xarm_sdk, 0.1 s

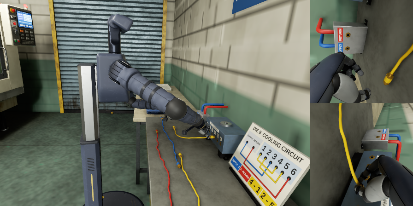R 616 -187 939, 67 -13 -73, 19 98 0, 0, tips 15 38 124, 16 57 124, 6 44 73, -10 41 65, -21 39 58. L 523 160 935, 19 67 -72, -96 27 0, 20, tips 15 -23 124, 15 -71 126, 6 -44 74, -10 -40 66, -22 -39 60. Base. Camera -15 -1165 1459, 26 93 -27, 97 -26 3
right.set_servo_cartesian([616.1, -186.6, 939.2, 179.6, 42.9, 168.6])
right.set_gripper_position(0)
right.move_thumb(15.4, 37.9, 123.5)
right.move_index(16.0, 57.3, 124.3)
right.move_middle(6.2, 43.6, 73.1)
right.move_ring(-10.1, 40.6, 65.2)
right.move_little(-21.3, 39.3, 58.5)
left.set_servo_cartesian([523.4, 159.7, 935.4, -179.7, 44.1, -105.5])
left.set_gripper_position(173)
left.move_thumb(15.2, -22.7, 124.2)
left.move_index(14.9, -70.7, 125.6)
left.move_middle(6.4, -43.7, 74.0)
left.move_ring(-9.7, -40.1, 65.7)
left.move_little(-21.5, -38.7, 59.7)
base.move(0.0, 0.0, 0.0)

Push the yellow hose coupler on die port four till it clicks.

right.set_servo_cartesian([621.7, -188.2, 939.0, 179.7, 42.9, 168.5])
right.move_thumb(16.4, 46.9, 120.5)
right.move_index(18.0, 49.3, 121.3)
right.move_middle(6.2, 42.6, 73.1)
right.move_ring(-10.1, 39.6, 65.2)
right.move_little(-21.1, 39.6, 59.3)
left.set_servo_cartesian([521.3, 155.2, 922.3, -179.7, 44.1, -104.5])
left.set_gripper_position(171)
left.move_thumb(14.9, -23.0, 124.5)
left.move_index(14.7, -71.0, 125.6)
left.move_middle(6.2, -43.7, 74.4)
left.move_ring(-9.7, -40.1, 66.2)
left.move_little(-21.3, -38.8, 60.0)
